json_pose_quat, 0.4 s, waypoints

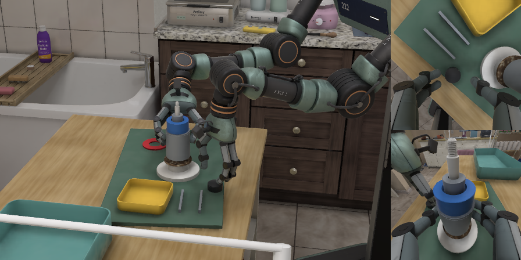R 654 44 103, 31 83 -47, 94 -35 1, 54, tips 0 -36 145, 12 35 146, -12 35 146. L 602 159 60, 12 -4 -99, 31 -95 7, 54, tips 0 36 145, 12 -36 147, -12 -35 146. Base. Camera 1071 1344 757, -30 -85 -42, -94 34 0
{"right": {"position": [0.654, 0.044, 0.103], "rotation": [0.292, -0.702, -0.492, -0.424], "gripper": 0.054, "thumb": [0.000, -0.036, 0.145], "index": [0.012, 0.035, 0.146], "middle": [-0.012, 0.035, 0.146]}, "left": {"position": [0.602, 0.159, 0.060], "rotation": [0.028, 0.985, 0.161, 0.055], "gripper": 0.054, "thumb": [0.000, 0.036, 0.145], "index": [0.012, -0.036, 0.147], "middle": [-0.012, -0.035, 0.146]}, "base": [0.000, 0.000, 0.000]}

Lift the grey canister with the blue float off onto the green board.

{"right": {"position": [0.654, 0.045, 0.190], "gripper": 0.038, "thumb": [0.000, -0.012, 0.139], "index": [0.012, 0.016, 0.142], "middle": [-0.012, 0.016, 0.142]}, "left": {"position": [0.610, 0.146, 0.068], "rotation": [0.107, 0.972, -0.030, 0.206], "gripper": 0.055}}
